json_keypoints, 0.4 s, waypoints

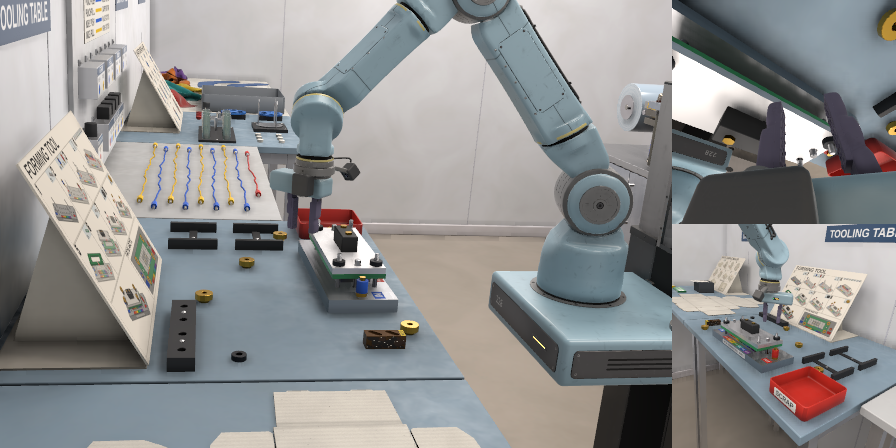R 544 -46 99, 0 1 -100, 76 -65 0, 32. Base. Camera 748 1255 480, -18 -94 -27, -98 17 7
{"arm": {"points": [544.2, -47.0, 218.7, 524.7, -28.9, 98.8, 564.0, -63.0, 98.6]}, "base": [0.0, 0.0, 0.000]}

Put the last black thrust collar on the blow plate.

{"arm": {"points": [598.5, 87.4, 211.6, 579.1, 104.7, 91.6, 618.6, 70.8, 91.7]}, "base": [0.0, -0.2, 0.000]}
